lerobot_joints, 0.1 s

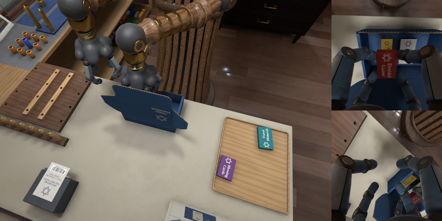R joints -38 -7 31 116 3 -110 -77, 480 -214 969, 0 0 -100, 7 100 0, 67, tips 0 -43 178, 44 0 179, 0 43 179, -43 0 179. L joints -57 8 26 95 -4 -102 -13, 511 -41 919, 0 0 -100, -73 68 0, 60, tips 0 41 177, 40 -2 177, 3 -39 177, -39 2 177. Torso joints 618. Base. Camera 879 185 1555, -45 -16 -88, -31 95 -2
{"right_j1.pos": -38.2, "right_j2.pos": -6.7, "right_j3.pos": 31.3, "right_j4.pos": 116.4, "right_j5.pos": 3.4, "right_j6.pos": -110.4, "right_j7.pos": -77.4, "right_grip.pos": 34, "right_thumb_x.pos": 0.0, "right_thumb_y.pos": -43.4, "right_thumb_z.pos": 178.4, "right_index_x.pos": 43.7, "right_index_y.pos": -0.3, "right_index_z.pos": 178.6, "right_middle_x.pos": 0.0, "right_middle_y.pos": 43.4, "right_middle_z.pos": 178.5, "right_ring_x.pos": -43.0, "right_ring_y.pos": 0.0, "right_ring_z.pos": 178.5, "left_j1.pos": -56.6, "left_j2.pos": 8.2, "left_j3.pos": 26.3, "left_j4.pos": 94.6, "left_j5.pos": -3.9, "left_j6.pos": -101.7, "left_j7.pos": -13.4, "left_grip.pos": 31, "left_thumb_x.pos": 0.0, "left_thumb_y.pos": 41.1, "left_thumb_z.pos": 177.3, "left_index_x.pos": 39.7, "left_index_y.pos": -2.2, "left_index_z.pos": 176.9, "left_middle_x.pos": 2.7, "left_middle_y.pos": -38.8, "left_middle_z.pos": 176.7, "left_ring_x.pos": -39.4, "left_ring_y.pos": 2.0, "left_ring_z.pos": 176.9, "t1.pos": 617.6, "forward.pos": 0.0, "left.pos": 0.0, "turn_left.pos": 0.0}

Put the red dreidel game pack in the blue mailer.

{"right_j1.pos": -38.2, "right_j2.pos": -6.7, "right_j3.pos": 31.3, "right_j4.pos": 116.4, "right_j5.pos": 3.4, "right_j6.pos": -110.4, "right_j7.pos": -77.4, "right_grip.pos": 35, "right_thumb_x.pos": 0.0, "right_thumb_y.pos": -43.6, "right_thumb_z.pos": 178.5, "right_index_x.pos": 43.3, "right_index_y.pos": -0.4, "right_index_z.pos": 178.7, "right_middle_x.pos": 0.0, "right_middle_y.pos": 43.7, "right_middle_z.pos": 178.6, "right_ring_x.pos": -43.4, "right_ring_y.pos": 0.0, "right_ring_z.pos": 178.7, "left_j1.pos": -56.6, "left_j2.pos": 8.2, "left_j3.pos": 26.3, "left_j4.pos": 94.2, "left_j5.pos": -3.9, "left_j6.pos": -101.3, "left_j7.pos": -13.4, "left_grip.pos": 23, "left_thumb_x.pos": 0.0, "left_thumb_y.pos": 35.8, "left_thumb_z.pos": 175.5, "left_index_x.pos": 31.7, "left_index_y.pos": 7.2, "left_index_z.pos": 173.9, "left_middle_x.pos": -7.3, "left_middle_y.pos": -31.6, "left_middle_z.pos": 173.7, "left_ring_x.pos": -30.4, "left_ring_y.pos": -7.7, "left_ring_z.pos": 173.1, "t1.pos": 617.6, "forward.pos": 0.0, "left.pos": 0.0, "turn_left.pos": 0.0}
